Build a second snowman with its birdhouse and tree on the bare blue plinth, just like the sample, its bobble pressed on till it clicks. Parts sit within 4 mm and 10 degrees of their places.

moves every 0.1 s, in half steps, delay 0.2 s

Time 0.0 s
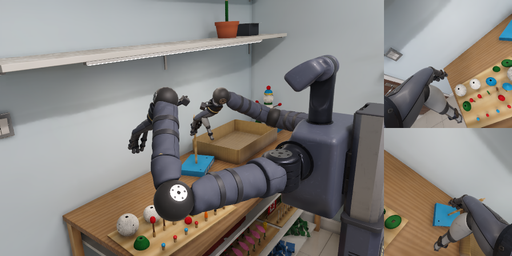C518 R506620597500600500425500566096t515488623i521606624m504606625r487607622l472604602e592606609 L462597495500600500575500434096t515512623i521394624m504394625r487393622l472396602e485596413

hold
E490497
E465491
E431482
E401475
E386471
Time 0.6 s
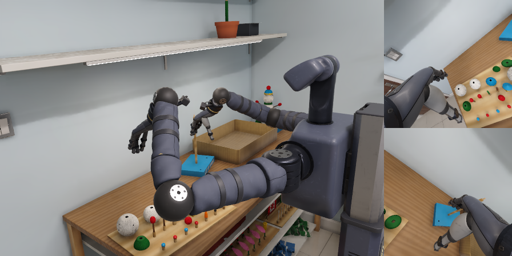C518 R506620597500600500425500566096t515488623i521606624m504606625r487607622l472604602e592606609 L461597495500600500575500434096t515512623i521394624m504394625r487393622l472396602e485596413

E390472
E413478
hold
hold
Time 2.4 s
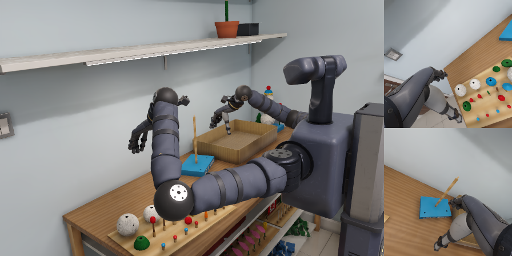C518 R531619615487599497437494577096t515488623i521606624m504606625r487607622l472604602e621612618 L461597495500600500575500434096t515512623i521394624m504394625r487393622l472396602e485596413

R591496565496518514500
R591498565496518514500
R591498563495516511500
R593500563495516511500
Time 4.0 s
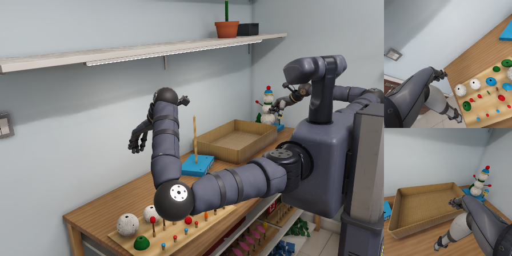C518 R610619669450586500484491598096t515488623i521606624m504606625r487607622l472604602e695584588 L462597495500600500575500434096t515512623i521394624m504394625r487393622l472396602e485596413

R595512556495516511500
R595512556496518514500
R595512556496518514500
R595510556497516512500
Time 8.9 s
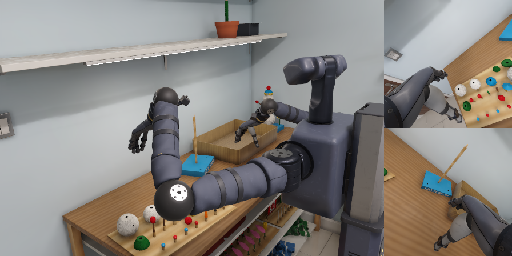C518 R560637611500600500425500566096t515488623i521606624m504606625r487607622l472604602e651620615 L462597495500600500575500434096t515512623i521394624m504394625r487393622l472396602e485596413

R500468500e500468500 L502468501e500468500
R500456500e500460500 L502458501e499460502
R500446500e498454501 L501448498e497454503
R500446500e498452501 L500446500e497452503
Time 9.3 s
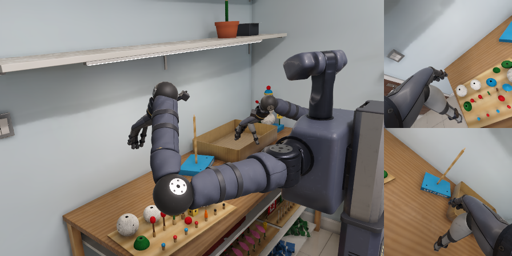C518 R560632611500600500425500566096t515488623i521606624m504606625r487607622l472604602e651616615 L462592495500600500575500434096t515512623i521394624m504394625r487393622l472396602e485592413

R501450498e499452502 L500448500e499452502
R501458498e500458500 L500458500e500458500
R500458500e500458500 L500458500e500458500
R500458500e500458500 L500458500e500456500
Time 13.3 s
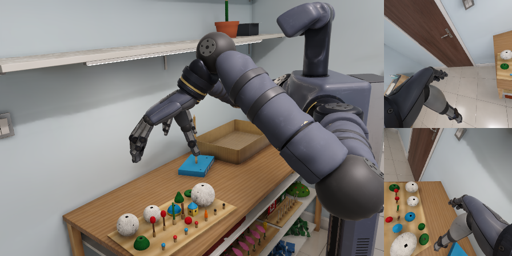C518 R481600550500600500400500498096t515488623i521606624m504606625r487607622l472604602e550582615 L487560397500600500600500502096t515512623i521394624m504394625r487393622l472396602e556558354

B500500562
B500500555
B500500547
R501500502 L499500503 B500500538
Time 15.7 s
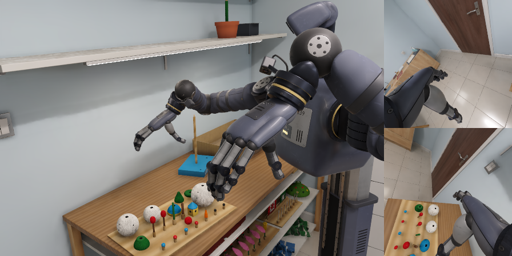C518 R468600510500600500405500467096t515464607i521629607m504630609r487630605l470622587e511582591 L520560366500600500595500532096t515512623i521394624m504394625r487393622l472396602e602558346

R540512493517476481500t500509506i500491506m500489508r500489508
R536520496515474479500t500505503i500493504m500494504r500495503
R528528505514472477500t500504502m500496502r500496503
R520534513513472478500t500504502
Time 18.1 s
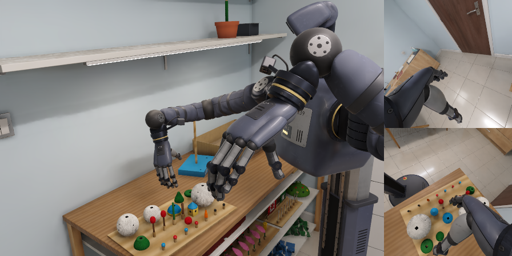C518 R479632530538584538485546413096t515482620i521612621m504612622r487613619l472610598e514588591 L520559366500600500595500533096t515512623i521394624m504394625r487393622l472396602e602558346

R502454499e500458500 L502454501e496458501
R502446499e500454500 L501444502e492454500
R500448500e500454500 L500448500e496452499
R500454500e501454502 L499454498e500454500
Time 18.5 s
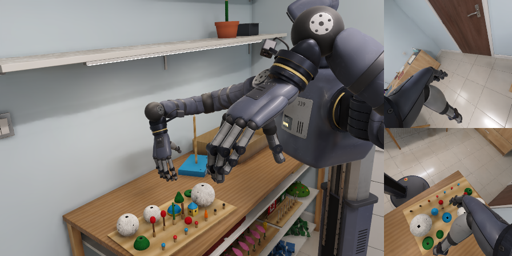C518 R479623529538584538485546413096t515482620i521612621m504612622r487613619l472610598e514581591 L520551366500600500595500532096t515512623i521394624m504394625r487393622l472396602e602551346

R500458500e501458502 L500460500e502458499
R500462500e501462502 L500462500e502460499
R500464500e502464499 L500464500e500464500
R501460502e502460499 L500460500e500462500
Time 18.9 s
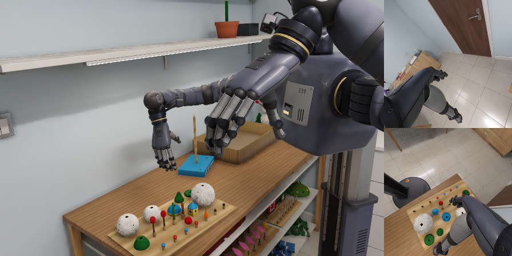C518 R479613529538584538485546413096t515482620i521612621m504612622r487613619l472610598e514571591 L520541366500600500595500532096t515512623i521394624m504394625r487393622l472396602e601541346

R500456500e501456502 L500456500e500456500
R500460500e500460500 L502458499e500458500
R500460500e500460500 L502460499e500460500
R500460500e500458500 L500462500e502460499
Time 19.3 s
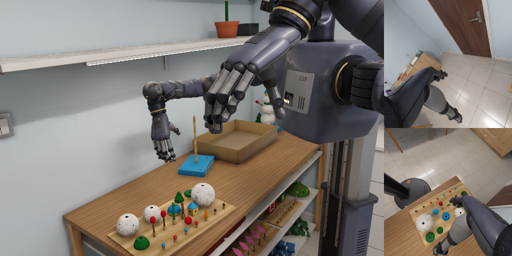C518 R479605529538584538485546413096t515482620i521612621m504612622r487613619l472610598e514562591 L520532366500600500595500532096t515512623i521394624m504394625r487393622l472396602e601533346

R500462500e502458501 L500462500e502460499
R500470500e502460501 L500468500e508460500
R500482500e502474501 L500480500e508472500
hold
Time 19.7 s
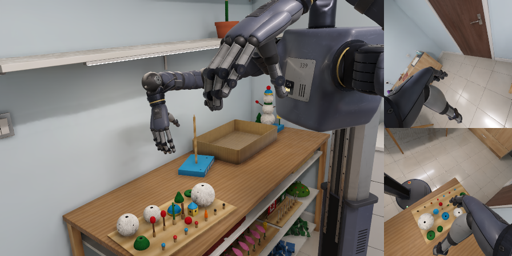C518 R479596529538584538485546413096t515482620i521612621m504612622r487613619l472610598e514553591 L520524366500600500595500532096t515512623i521394624m504394625r487393622l472396602e601524346

R500498500
hold
hold
hold
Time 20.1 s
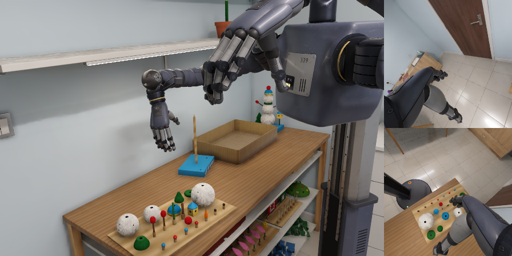C518 R479595530538584538485546413096t515482620i521612621m504612622r487613619l472610598e514550591 L520522366500600500595500533096t515512623i521394624m504394625r487393622l472396602e602521346

R522514490494492493500
R544534480489482489500
R552548479486476485500
R551554488483474484500
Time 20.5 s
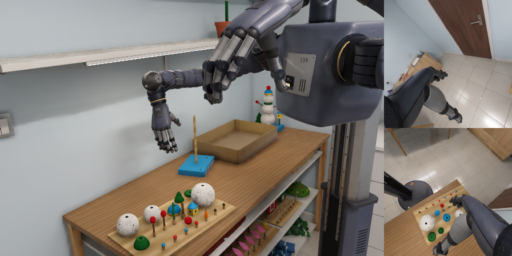C518 R482597528539584538490544411096t515482620i521612621m504612622r487613619l472610598e514551591 L520522366500600500595500533096t515512623i521394624m504394625r487393622l472396602e602521346

R542562501479476485500
R535566513477476486500 L501500502
R531568523475478486500
R532570524474478489500
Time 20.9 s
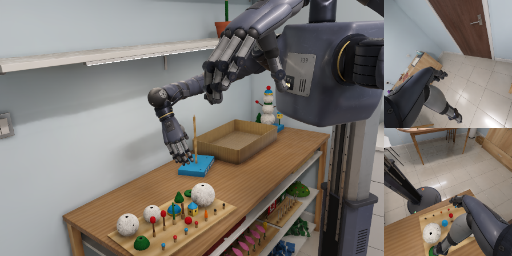C518 R492610526542584534512532406096t515482620i521612621m504612622r487613619l472610598e517556592 L520522366500600500595500532096t515512623i521394624m504394625r487393622l472396602e602521346

R532572526473480491500
R530574527471480492500
R526576534469482494500
R519580545470486496500
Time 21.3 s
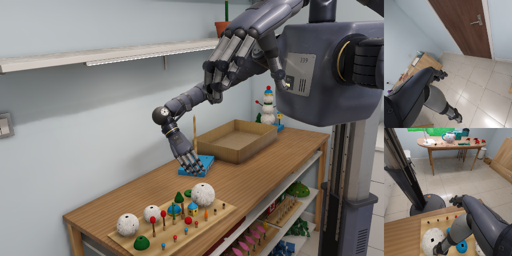C518 R499625531544587524529511405096t515482620i521612621m504612622r487613619l472610598e523560593 L520522366500600500595500532096t515512623i521394624m504394625r487393622l472396602e602521346

R507580556472488497500
R496576561477490500500
R495564549484494500500
R498550530490496501500
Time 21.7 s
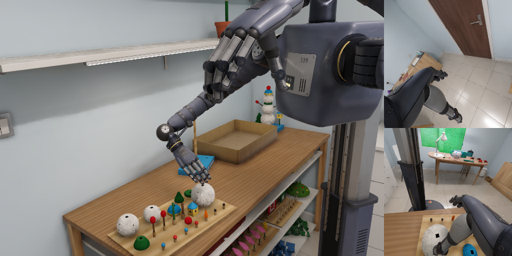C518 R502642541545589509539490408096t515482620i521612621m504612622r487613619l472610598e527566592 L520522366500600500595500532096t515512623i521394624m504394625r487393622l472396602e602521346

R501528512
hold
R500500500
hold
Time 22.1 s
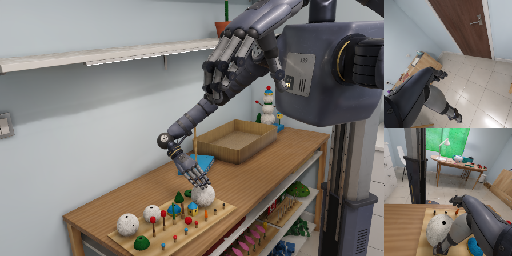C518 R502651546545589504541484410096t515482620i521612621m504612622r487613619l472610598e528571589 L520522366500600500595500533096t515512623i521394624m504394625r487393622l472396602e602521346

hold
hold
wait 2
R502522499
R504546501
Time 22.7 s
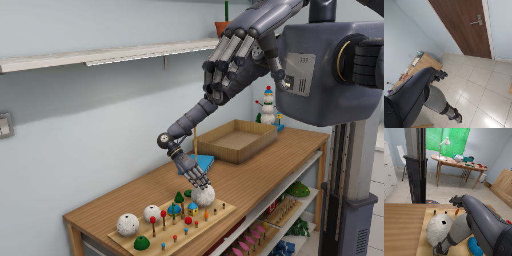C518 R502651547545589505541484410096t515482620i521612621m504612622r487613619l472610598e528571589 L520522366500600500595500532096t515512623i521394624m504394625r487393622l472396602e602521346

R506556500
R506554500t500504502i500494503m500496502r500495503l500492505
R506550500t500506503m500495503r500494503
R506542500i500494503r500494502
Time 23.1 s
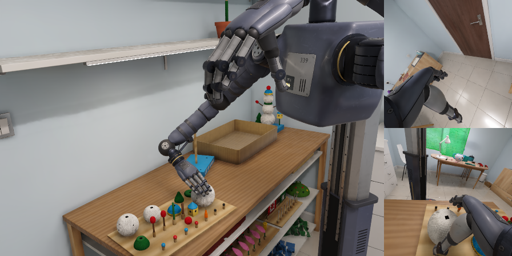C518 R503660547545589505541484410096t515482620i521612621m504612622r487613619l472610599e527576584 L520522366500600500595500532096t515512623i521394624m504394625r487393622l472396602e602521346

R504524501t500504502i500495502m500496502r500494501l500499501
R502508501t500504502m500495501
Rt500504501i500499500m500495500r500495500
Rt500499500i500502500m500496500r500495500l500498501
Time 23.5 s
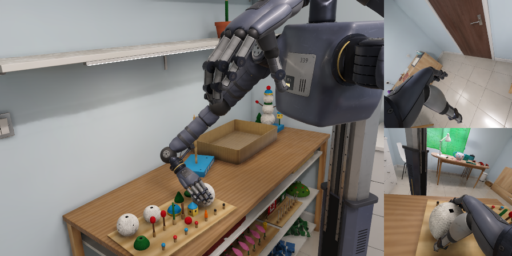C518 R504668547545589505541484410096t515487623i521605625m504606625r488604622l472603603e526580578 L520522366500600500595500532096t515512623i521394624m504394625r487393622l472396602e602521346

R500500500m500495500r500495500l501497502
Ri500502499m500495500r500495500
Rt500504501i500499500m500501500r500499500
Rt499515503i500497501m500499500r500501500l500499501
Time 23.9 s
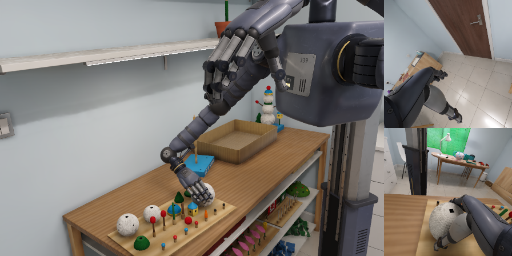C518 R504668547545589505541484410096t515487623i521606624m504600625r488598622l472601604e526580579 L520522366500600500595500532096t515512623i521394624m504394625r487393622l472396602e602521346

Rt500524504i500494502m500496500
Rt500527504i499490503m500494501
Ri499489503m500493501
Rt500523502i499488503m500490500r500496501l500499501
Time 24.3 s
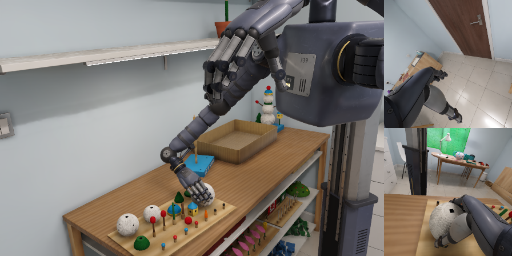C518 R504668547545589505541484410094t515494624i521604625m504601625r488598622l472598605e526580579 L520522366500600500595500532096t515512623i521394624m504394625r487393622l472396602e602521346

Rm500489500
hold
hold
R500482506500510500500e507482525
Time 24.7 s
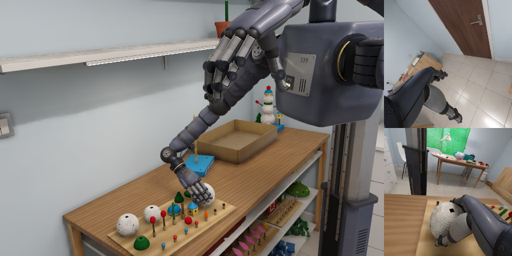C518 R504668547545589505541484410092t516495625i521603625m503601625r487598622l473596606e526580579 L520522366500600500595500532096t515512623i521394624m504394625r487393622l472396602e602521346

R501464510500520500500
R500458516500528500500
R503462520500536500500t499521502m501489500
R502462522500540500500
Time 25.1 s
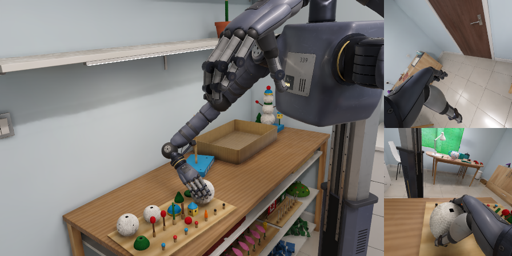C518 R504663548545589501532484407092t516495625i521603625m503601625r487598622l473596607e528577584 L520522366500600500595500532096t515512623i521394624m504394625r487393622l472396602e602520346

R501464520498538501500
R501466520498538501500
R503466520500538500500
R503466520500540500500
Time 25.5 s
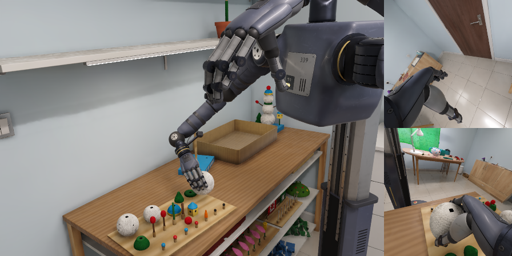C518 R504655552543589488505484401092t516495625i521602625m503601625r487598622l473596607e536569596 L520522366500600500595500532096t515512623i521394624m504394625r487393622l472396602e602520346

R503466520500540500500e526442543
R504466522500538500500
R502466522498538501500t498521502i499490502m502489500
R503468520498538499500e526444528
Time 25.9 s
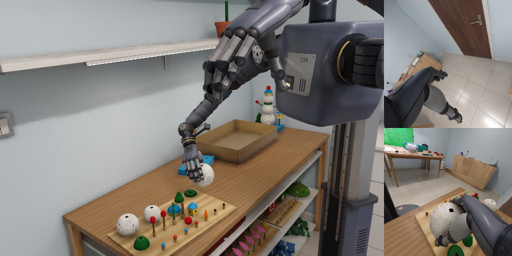C518 R504648556538589476476485404092t515495625i521602625m503601625r487598622l473596607e543558606 L520522366500600500595500532096t515512623i521394624m504394625r487393622l472396602e602521346

R503470520500538500500e530448525
R505470519500536500500e533452522
R506472521500534500500e534460518
R506474521499534498500e552476515
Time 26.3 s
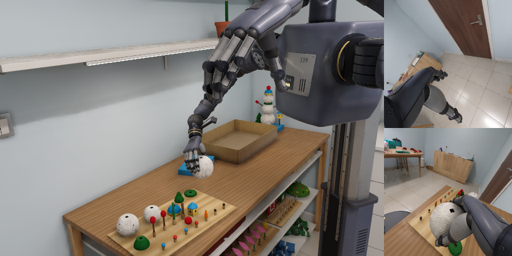C518 R504641560529589466450484415091t515495624i521600626m504601625r487598622l473596607e549545612 L520522366500600500595500532096t515512623i521394624m504394625r487393622l472396602e602521346

R506474523499536498500e576492512
R507472525500538500500t500521502i498493502r501496500e593504507
R506470528501540502500e611524496
R503472526500540500500e620540483
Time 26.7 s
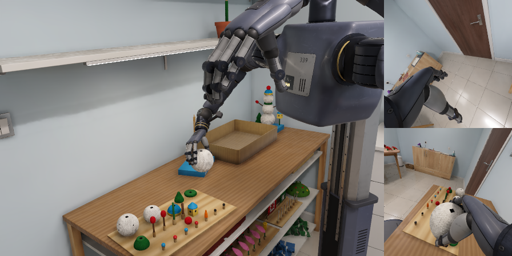C518 R505635564520589459429484431091t514495624i522601625m504601625r487598622l473596607e560540615 L520522366500600500595500533096t515512623i521394624m504394625r487393622l472396602e602520346

R505474526500538500500e611538475
R506474528500538500500e597534469
R506476528500538500500e590530465
R503476526500538500500e579528464
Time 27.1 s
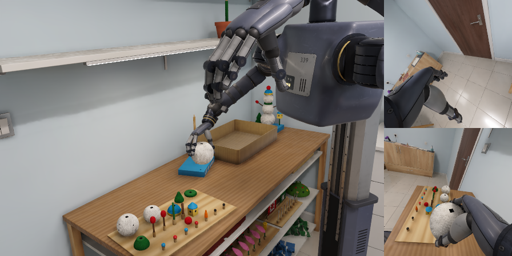C518 R506629570507589455412484455092t514494624i521602625m504601625r487598622l473596607e584546613 L520522366500600500595500532096t515512623i521394624m504394625r487393622l472396602e602521346

R504476528500538500500e570524462
R506478528500538500500e564520462
R506480528498538501500e556516462
R504480530498540501500e550514463
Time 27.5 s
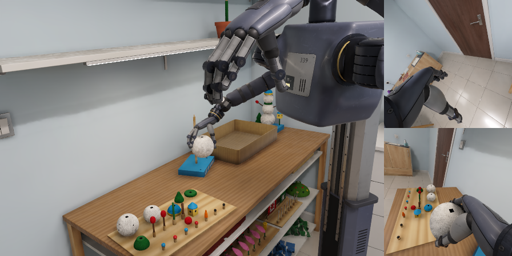C518 R506623576494589455403484481092t514494624i521602625m504601625r487598622l473596607e602551605 L520522366500600500595500532096t515512623i521394624m504394625r487393622l472396602e602521346

R504480530500540500500e546514462
R504482530500538500500e541516462
R504480530500538500500t501521502i498491502r501495501e537526454
R505482532500538500500e536544442
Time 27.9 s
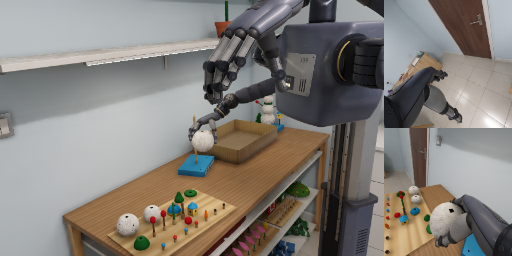C518 R507619583481589459402484510092t514494624i521602625m504601625r487598622l473596607e613555597 L520522366500600500595500533096t515512623i521394624m504394625r487393622l472396602e602521346

R505482532500538500500e530562427
R503488524500528500500e517552441
Rm501489501r501497500
hold
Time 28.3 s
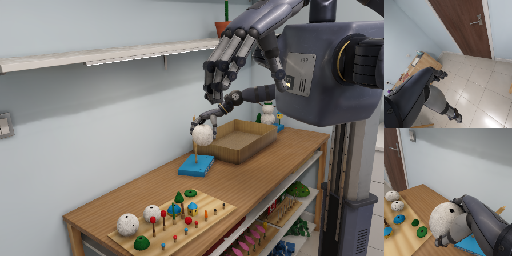C518 R507615590470589465409484537092t516495624i521601626m504601625r487598622l473596607e621563585 L520522366500600500595500532096t515512623i521394624m504394625r487393622l472396602e602521346

hold
R502494514500516500500e504528468
R505486526500532500500e505548443
R506482529499538498500
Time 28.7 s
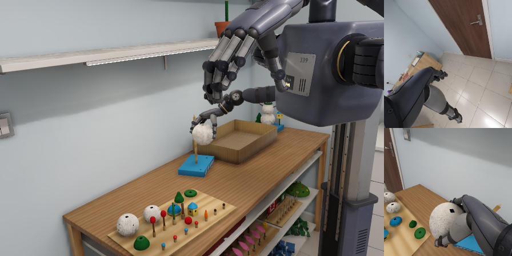C518 R507615591469589466410484540092t516494624i521602625m504600626r488598622l473596607e621566581 L520522366500600500595500532096t515512623i521394624m504394625r487393622l472396602e602521346

R504480530499538498500
R503482532500540500500
R503484532502540499500
R503484532502538499500
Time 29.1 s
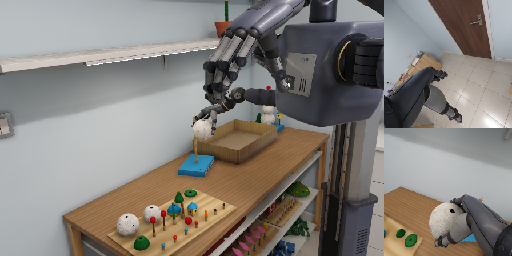C518 R508611597461589476425485564092t516494624i521602625m504600626r488598622l473596607e621576570 L520522366500600500595500533096t515512623i521394624m504394625r487393622l472396602e602521346

R502482531500538500500
R502482531500538500500
R502482531500538500500
R502484531500538500500
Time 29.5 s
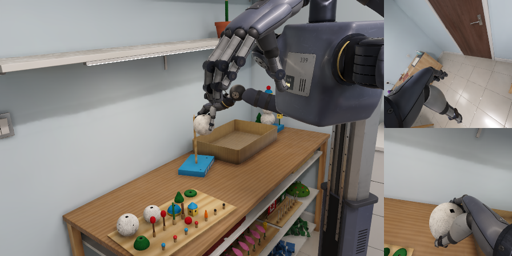C518 R508608605456589488446485583092t516494624i521602625m504600626r488598622l473596607e616586560 L520522366500600500595500533096t515512623i521394624m504394625r487393622l472396602e602521346

R502484531500538500500
R500482531501538498500
R500482531501538498500t499521502m501490500r501496501
R500482531500538500500
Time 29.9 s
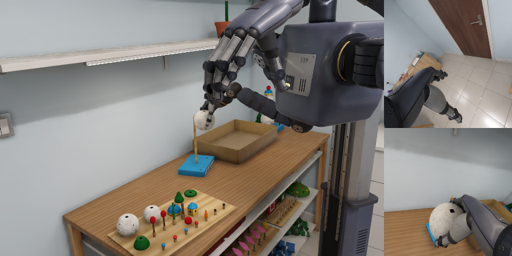C518 R509604612454589501472485595092t516494624i521602625m504600626r488598622l473596607e606595553 L520522366500600500595500532096t515512623i521394624m504394625r487393622l472396602e602521346

R500484531500538500500
R500484531499538498500t498521502r500498500
R501484533501538498500
R501484533502538499500
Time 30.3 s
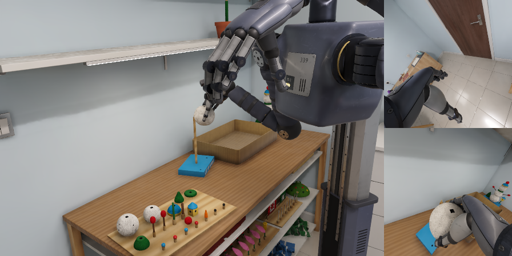C518 R509600619457589514500485599092t515494624i521602625m504600626r488597622l473596607e593601552 L520522366500600500595500532096t515512623i521394624m504394625r487393622l472396602e602521346

R498484532500540500500e438508515
R498486532500540500500
R499486534500538500500
R499486534499538498500
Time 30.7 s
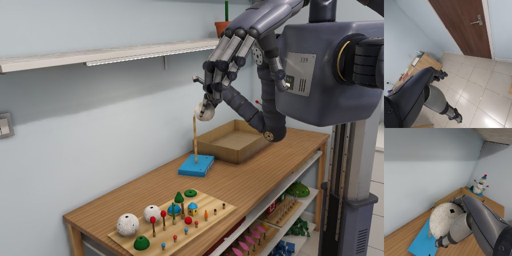C518 R509597627463589526529485594092t514494624i521602625m504600626r487598622l473596607e579603553 L520522366500600500595500533096t515512623i521394624m504394625r487393622l472396602e602521346

R499484534499538498500e427496514
R499486534500538500500t501521502i499492502r501497500e429492513
R501488535500538500500
R499486535502538499500e434484518
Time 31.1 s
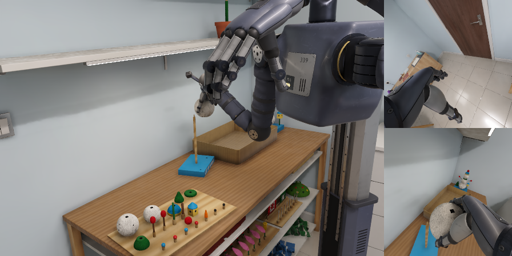C518 R510594634472589535554485583092t514494624i521602625m504600626r487598622l473596607e564603557 L520522366500600500595500532096t515512623i521394624m504394625r487393622l472396602e602521346

R499486534502536499500e422482505
R490494524500530500500e428484495
R483500513499520498500e445486495
R485502504e470492496
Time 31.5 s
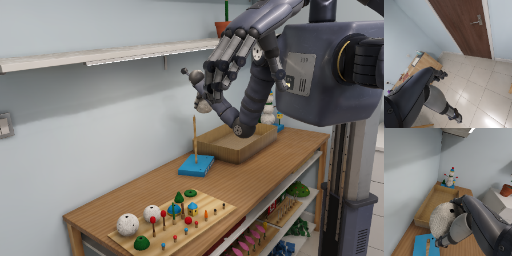C518 R510591642482589542575485565092t515494624i521602625m504600626r487598622l473596607e549600560 L520522366500600500595500533096t515512623i521394624m504394625r487393622l472396602e602521346

R494500502500502500500e491496498
hold
hold
R502500499
